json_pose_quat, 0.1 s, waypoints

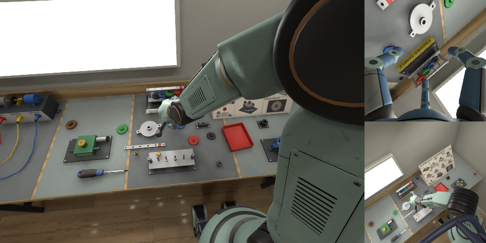R 432 242 160, 54 32 -78, 69 36 63, 102, tips 0 -59 147, 51 29 147, -51 29 146. Base. Head -6 58. Camera 42 203 700, 53 -5 -85, -10 -99 0
{"arm": {"position": [0.432, 0.242, 0.160], "rotation": [0.159, 0.485, 0.808, 0.294], "gripper": 0.102, "thumb": [0.000, -0.059, 0.147], "index": [0.051, 0.029, 0.147], "middle": [-0.051, 0.029, 0.146]}, "base": [0.000, 0.000, 0.000], "head": [-0.101, 1.007]}

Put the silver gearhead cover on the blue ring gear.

{"arm": {"position": [0.441, 0.288, 0.122], "rotation": [0.055, 0.541, 0.820, 0.178], "gripper": 0.101, "middle": [-0.051, 0.029, 0.147]}, "base": [0.000, 0.000, 0.001], "head": [-0.106, 1.005]}
